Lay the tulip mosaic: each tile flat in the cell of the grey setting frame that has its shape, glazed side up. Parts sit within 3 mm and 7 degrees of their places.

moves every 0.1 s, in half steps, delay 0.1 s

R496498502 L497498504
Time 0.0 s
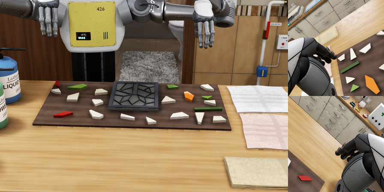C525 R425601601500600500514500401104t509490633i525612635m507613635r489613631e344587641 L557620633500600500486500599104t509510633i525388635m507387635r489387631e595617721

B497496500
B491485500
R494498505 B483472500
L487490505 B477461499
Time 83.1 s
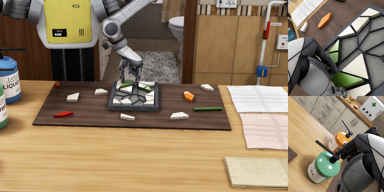C525 R371600607500600500514500401104t509490633i525612635m507613635r489613631e297588665 L490669642486599503402486516021t514476634i516426636m507452568r489453560e532571692

L501496502i501499500
L500490500t499504500i500495500m500501502r500501502
L499482503t500503500m500501506r500502505
L499482503t500501500m500502508r500501506
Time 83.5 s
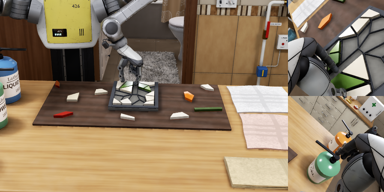C525 R371600607500600500514500401104t509490633i525612635m507613635r489613631e297588665 L490668642486599503402486516024t514478634i516423636m507452569r489454561e532570692

Lm500501508r500501506
L501496502m499500506r500501505
Lr500502504
hold
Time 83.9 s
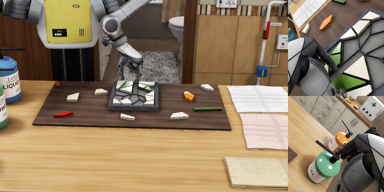C525 R371600607500600500514500401104t509490633i525612635m507613635r489613631e297588665 L490666642486599503402486516025t514478634i516421636m506453579r489456570e532569693

L496492500500506500500
L485480497499518498500m500500501r500500501
L464476492497538495500t500501500i500499499
L443484487496560493500e477492483
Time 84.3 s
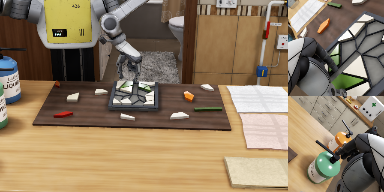C525 R371600607500600500514500401104t509490633i525612635m507613635r489613631e297588665 L487663641488599504404487526025t514478634i516420636m506454580r489457571e532568694

L428492484494576492500i500499500e478498480
L424494481492580493500e484506482
L424500481493582495500e492514484
L427506482491582496500e501522484
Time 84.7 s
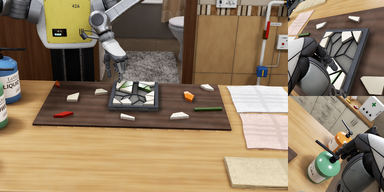C525 R371600607500600500514500401104t509490633i525612635m507613635r489613631e297588665 L472662636497600505432494573026t514479634i516419635m506453580r489457571e527567690

L439514487490570498500e506530486
L458526493494548501500
L478526498496528502500
L493514499
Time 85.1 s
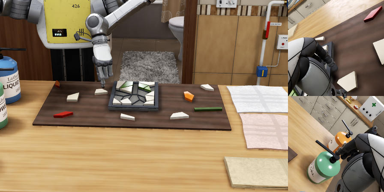C525 R371600607500600500514500401104t509490633i525612635m507613635r489613631e297588665 L461666633501600501470499596026t514479634i516419636m506453580r489457571e527572686

hold
hold
hold
L500516500498496501500
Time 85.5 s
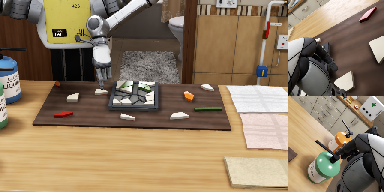C525 R371600607500600500514500401104t509490633i525612635m507613635r489613631e297588665 L460667633500600500473500596026t514479634i516419636m506453580r489457571e528574686

L500534500498494501500
L501534502500494500500
L501524502t500499500i500502500
L500512504500500500500t501496501i500505500
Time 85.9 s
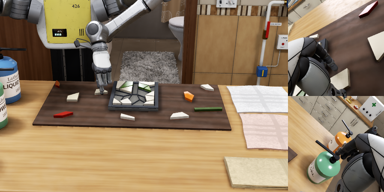C525 R371600607500600500514500401104t509490633i525612635m507613635r489613631e297588665 L460674633500600500469500595026t514479634i516419636m506453580r489457571e527579682

Li500505500
Lt501496500i500505500
Lt501495500i500505500
Lt500495499i500505499r500500499
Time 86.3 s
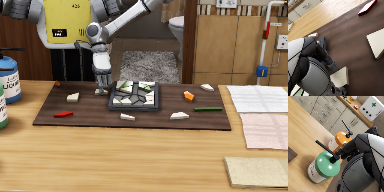C525 R371600607500600500514500401104t509490633i525612635m507613635r489613631e297588665 L460674633500600500470500595019t514474634i517424636m506453580r489457571e527580682

Lt501491498i501508498m500500497r500500497
Lt501488497i501511497
L501496502t501489497m500500496r500500497
L501482502t501489497i501512497m500500497r500500497e496484505
L503466501500502500500t500489498m500500497r500500497
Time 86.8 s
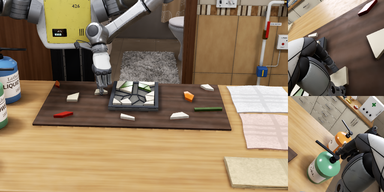C525 R371600607500600500514500401104t509490633i525612635m507613635r489613631e297588665 L460674633500600500470500595017t515473634i517426635m507453576r489457568e527578683

L507450496500512500500t500488498m500500497r500500497
L515442490500526500500t500488498m500500497r500499497
L530452480500550500500t500488498i501511498m500500497r500499497
L543468470500572500500t500488497m500500497r500499497e564496570
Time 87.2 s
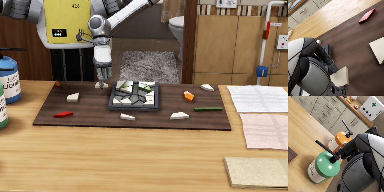C525 R371600607500600500514500401104t509490633i525612635m507613635r489613631e297588665 L462665632500600500479500598017t515473634i516426635m507453573r489456564e530573689

L552480466501582502500t500488497m500499497r500499498e552494565
L549484465501582502500t501489497e527482547
L537488471499564503500t500489497i502512497m500499498r500498499e503474523
L524492481497544504500t500489497m500499499e483468507
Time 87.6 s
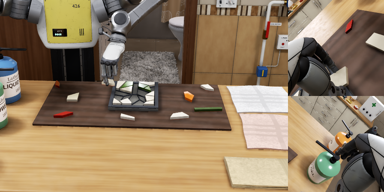C525 R371600607500600500514500401104t509490633i525612635m507613635r489613631e297588665 L471660625501600501536498593017t515473634i516425636m507452569r489455561e540571702

L520496487498534501500t500489498e461452494
L520494487499532498500t500488498e452450487
L521492484499532498500t500488498e475484484
L522498482499538498500t500488497e524550485
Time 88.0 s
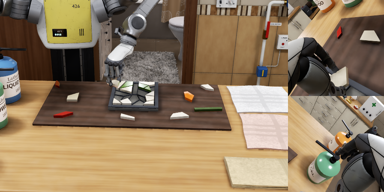C525 R371600607500600500514500401104t509490633i525612635m507613635r489613631e297588665 L476659621500600500562500579018t515473634i517426635m507452568r489453560e534561703

L526502482502548499500t500488497e551594485
L534500482502554499500t500488497e543598479
L537498476500564500500t500488497e524598465
L541500471500576500500t500488497e498592445
